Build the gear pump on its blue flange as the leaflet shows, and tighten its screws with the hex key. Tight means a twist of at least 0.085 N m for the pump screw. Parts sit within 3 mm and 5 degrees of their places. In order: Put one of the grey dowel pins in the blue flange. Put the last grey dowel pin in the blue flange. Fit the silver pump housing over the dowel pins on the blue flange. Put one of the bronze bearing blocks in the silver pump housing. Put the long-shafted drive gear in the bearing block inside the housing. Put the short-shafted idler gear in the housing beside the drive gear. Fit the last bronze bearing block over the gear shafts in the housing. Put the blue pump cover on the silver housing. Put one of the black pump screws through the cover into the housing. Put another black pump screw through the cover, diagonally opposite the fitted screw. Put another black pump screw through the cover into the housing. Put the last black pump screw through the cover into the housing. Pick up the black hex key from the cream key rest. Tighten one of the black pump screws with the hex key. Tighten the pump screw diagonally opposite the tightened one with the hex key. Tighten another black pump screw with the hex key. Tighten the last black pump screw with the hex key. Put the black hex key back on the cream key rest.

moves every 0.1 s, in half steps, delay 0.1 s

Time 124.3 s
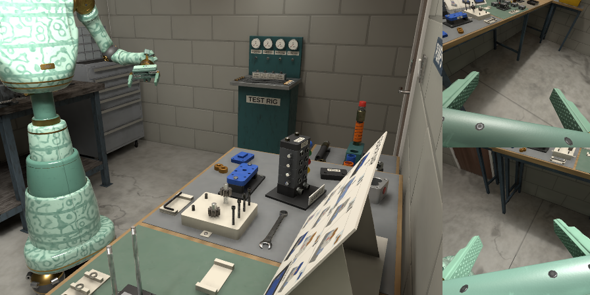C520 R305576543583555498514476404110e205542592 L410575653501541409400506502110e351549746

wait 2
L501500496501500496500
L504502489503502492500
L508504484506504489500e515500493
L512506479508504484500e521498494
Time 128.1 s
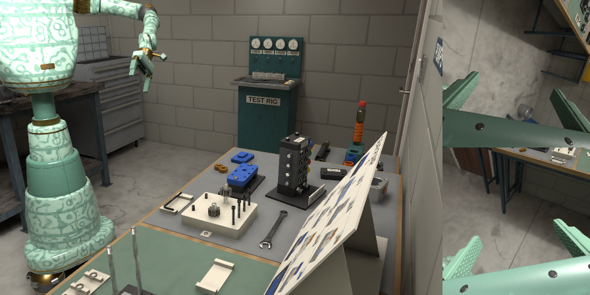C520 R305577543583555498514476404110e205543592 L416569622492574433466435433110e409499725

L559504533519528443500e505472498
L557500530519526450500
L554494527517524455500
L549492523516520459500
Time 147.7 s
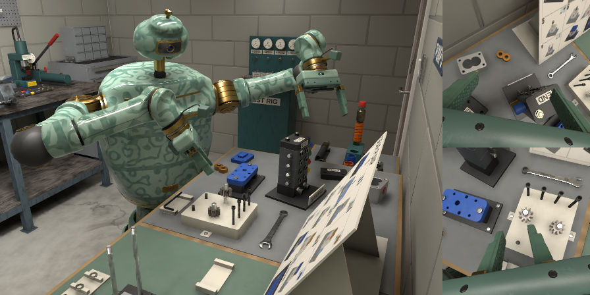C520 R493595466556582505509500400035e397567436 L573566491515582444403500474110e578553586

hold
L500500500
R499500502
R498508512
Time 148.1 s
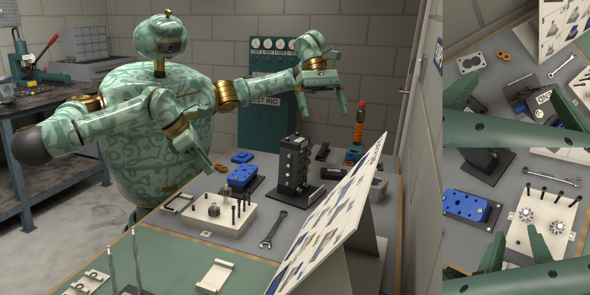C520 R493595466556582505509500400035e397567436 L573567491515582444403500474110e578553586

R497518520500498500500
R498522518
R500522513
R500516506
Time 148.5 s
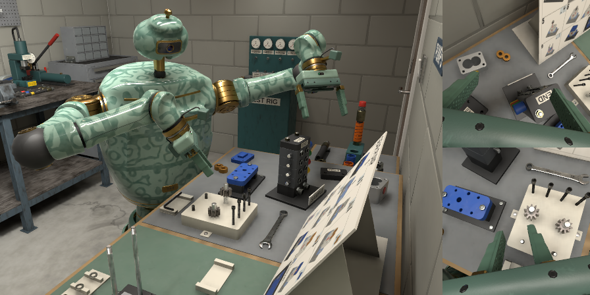C520 R493598469556582506510500400035e398569436 L573567491515582444403500474110e578553586

hold
hold
hold
R496514499500498500484
R495528496
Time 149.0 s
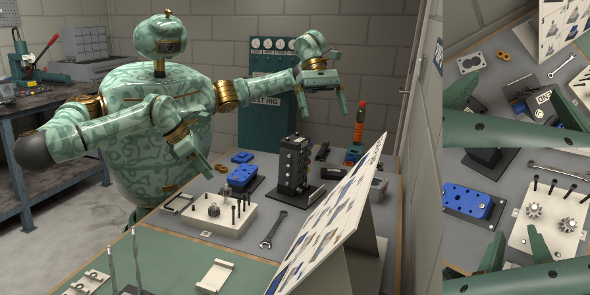C520 R493601469556582506510500401035e398571436 L573566491515582444403500474110e578553586

R493532496
R494532494
R495534496
R496532499
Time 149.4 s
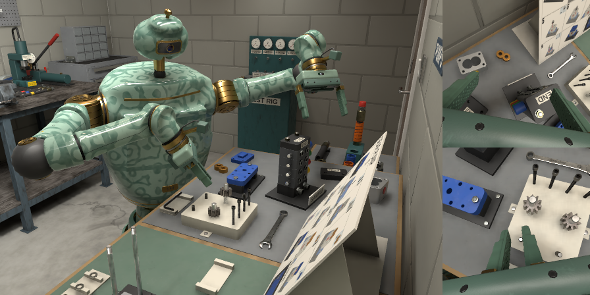C520 R492607468556582506511500401019e396575436 L573567491515582444403500474110e578553586

R498528499
R498522499
R497516501
R499512502
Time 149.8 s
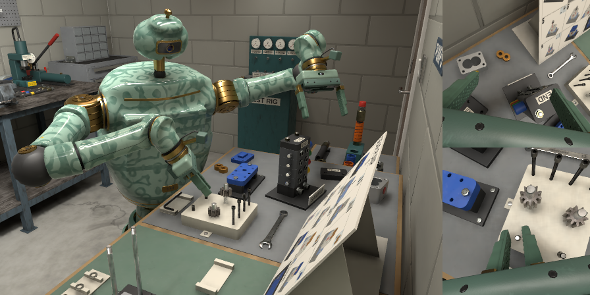C520 R491613468556582506511500401019e395579436 L573567491515582444403500474110e578553586

R500506500
hold
hold
R499500502500500500481
hold
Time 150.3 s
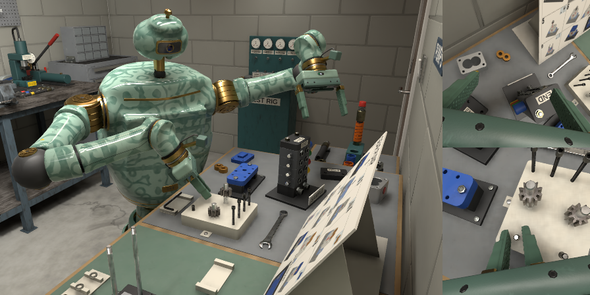C520 R491615468556582506511500401019e395581436 L573567491515582444403500474110e578553586

hold
hold
hold
hold
hold
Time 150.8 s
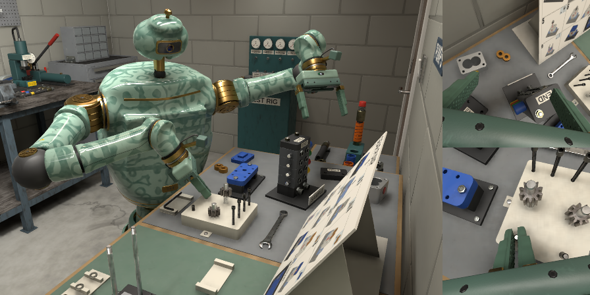C520 R491615468556582506511500401007e395581436 L573567491515582444403500474110e578553586

hold
R500486500
R501472504
R511458523
R524452548
R540456575
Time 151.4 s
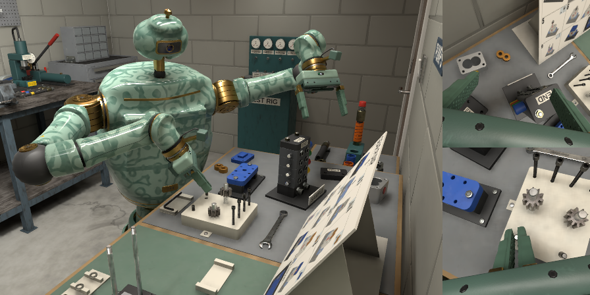C520 R492610470556582506511500401007e397577436 L573567491515582444403500474110e578553586

R552466596
R557478606501498498500
R553490600
R542500582
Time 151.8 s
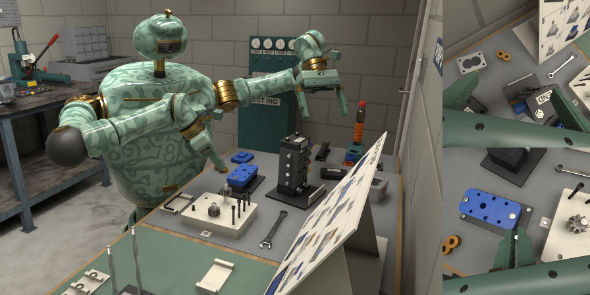C520 R503603489556583506511500401007e418567439 L574567491515582444403500474110e578553585

R529506558
R515506530
hold
hold
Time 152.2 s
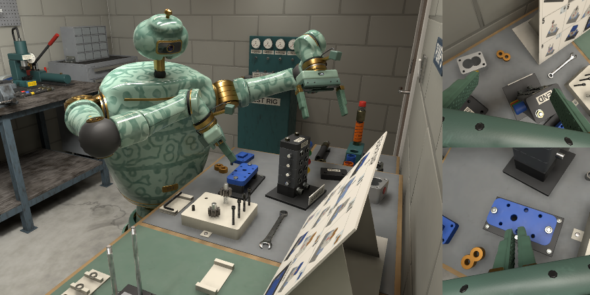C520 R510603502557582506511500401007e431565444 L573567491515582444403500474110e578553585

hold
R506506500
R513512500
R512514502
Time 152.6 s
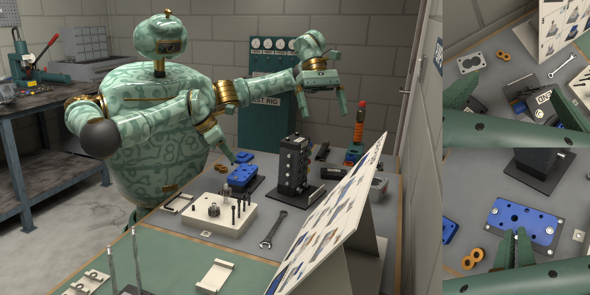C520 R510604502557582507512500401007e432566444 L573567491515582444403500474110e578553586

R510514501
R504512501
R500512500
R500516500
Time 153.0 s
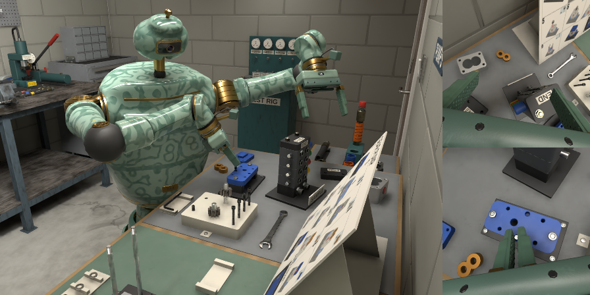C520 R513607502557582507512500401007e433568445 L573567491515582444403500474110e578553586

R499518502
R498520499
R498520499
hold
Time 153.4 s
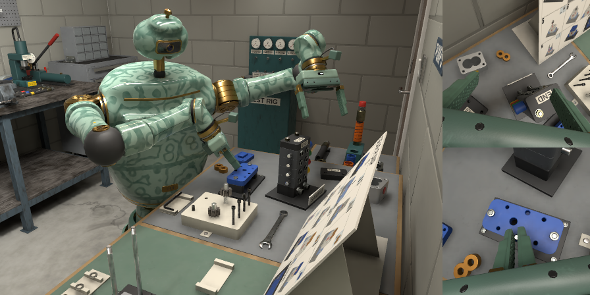C520 R513610502558581507512500401007e433571445 L573566491515582444403500474110e578553586

hold
hold
R498508499
R498502499499500504510
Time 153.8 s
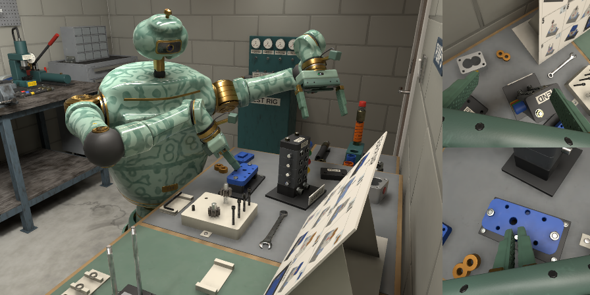C520 R513610502558581507512500401007e433571445 L573567491515582444403500474110e578553586

R498500499499500504508
R500498500
hold
hold
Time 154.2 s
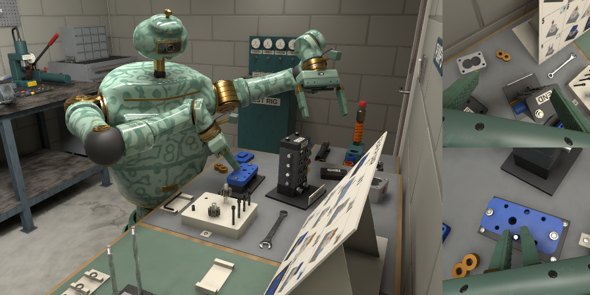C520 R513610502557582506512500401015e433570445 L573567491515582444403500474110e578553585

hold
R499496502
R499484502
R499474502
R502476501
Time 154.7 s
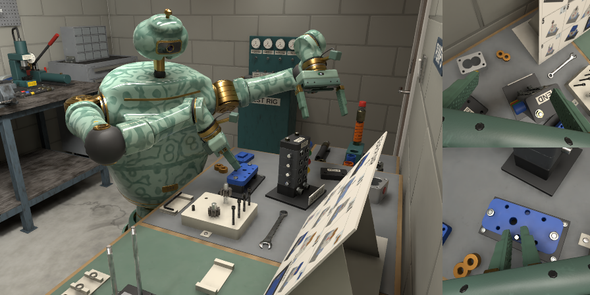C520 R513608502556582506512500401015e433568445 L573567491515582444403500474110e578553586

R502486501500500500485
R502494501
R502500501
R500506500
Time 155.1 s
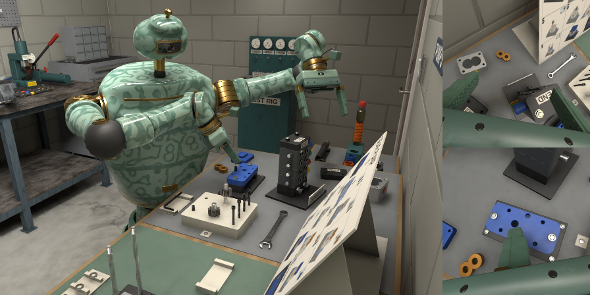C520 R513605502556582506512500401000e434566445 L573567491515582444403500474110e578553586

R498510499
R498512499
R499514502
R499514502
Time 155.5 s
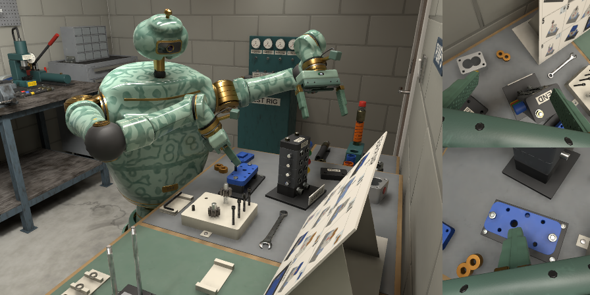C520 R513607502557582506512500401000e434568445 L573567491515582444403500474110e578553586

R499520502
R500526500
R500526500501500503500
hold
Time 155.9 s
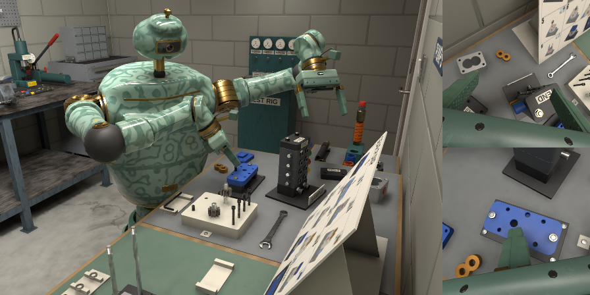C520 R513608502558581506512499401000e433569445 L573566491515582444403500474110e578553586

R499524502
hold
hold
R499514502
R499504502
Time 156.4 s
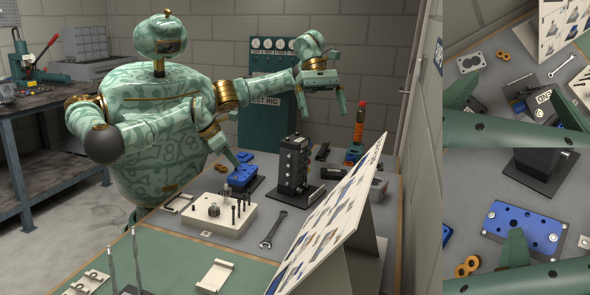C520 R513608502558581506511500401000e433570445 L573567491515582444403500474110e578553586

R499490502
R496476499499500502535
R486464480
R474462457
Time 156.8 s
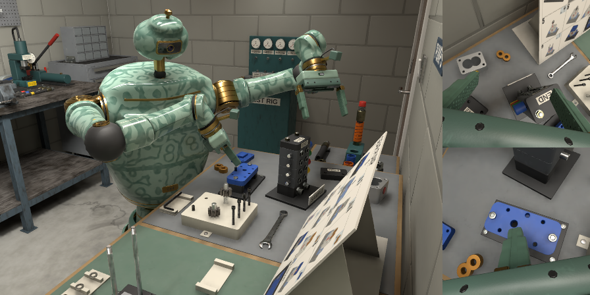C520 R513605501557582506512500401024e432565444 L573567491515582444403500474110e578553585

R459472429e428502469
R447484412
R444492405
R442498402
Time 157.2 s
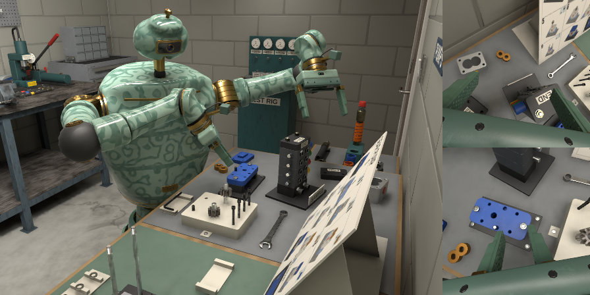C520 R505600488557582506512500401035e419566439 L573567491515582444403500474110e578553586

R444504403
R444510405
R444516409
R450520417
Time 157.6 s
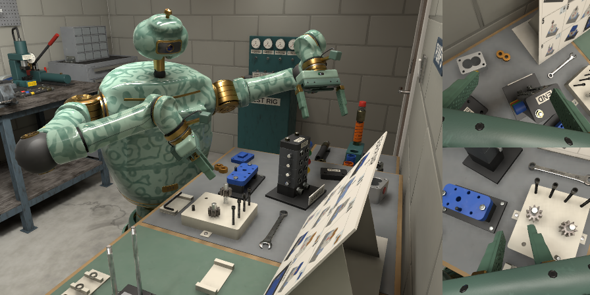C520 R492600467557582507512500401035e396572436 L573567491515582444403500474110e578553586

R462526437499502502500
R477526461
R489516482499500502500
hold
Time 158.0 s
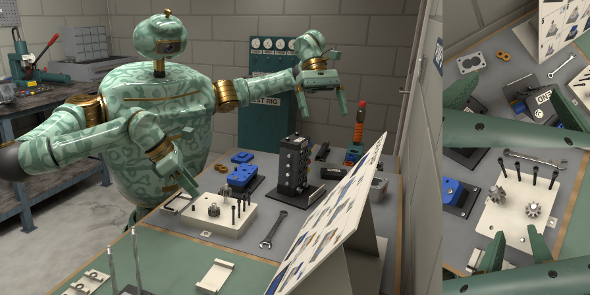C520 R484606452556582506511500401035e383577437 L573567491515582444403500474110e578553586

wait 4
R499498502
hold
hold
R501508503500500500483
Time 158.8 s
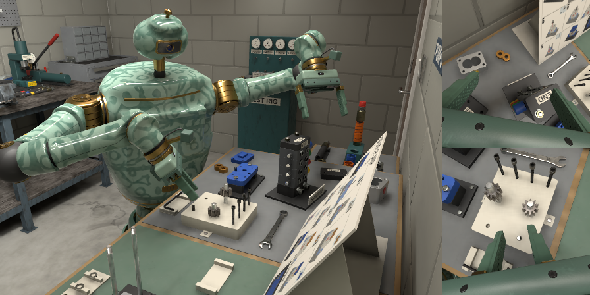C520 R484606452556583506511500401035e383577437 L573567491515582444403500474110e578553586

R501518503
R499522502
R499520502
R499520502
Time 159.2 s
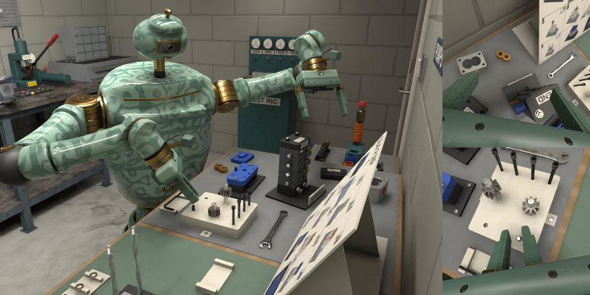C520 R484610452556583507511500401018e383579437 L573567491515582444403500474110e578553586

R499520502
R500518500
R500512500
R499506502
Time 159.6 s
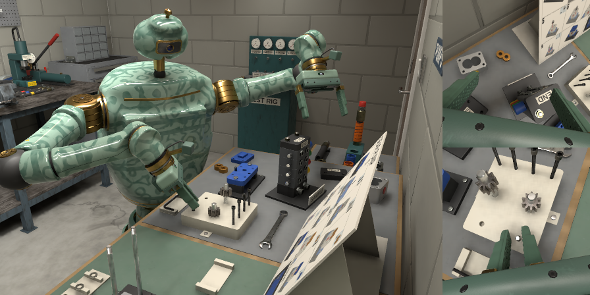C520 R484614452556583507511500401018e383582438 L573567491515582444403500474110e578553586

hold
hold
R498500499500500500482
hold
hold
